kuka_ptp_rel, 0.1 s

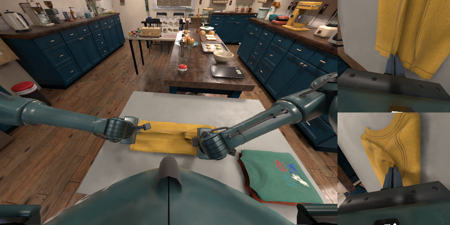R joints 93 34 -127 134 34 -79 31, 375 -140 832, 54 -6 -84, -84 7 -54, 2. L joints 92 44 -124 125 -145 62 6, 437 159 825, 53 -6 -85, -84 9 -53, 2. Torso joints 372. Base. Head 0 46. Camera 110 0 1300, 69 0 -72, 0 -100 0

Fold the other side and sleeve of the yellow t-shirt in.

R: GRIP(0.2)
L: GRIP(0.0)
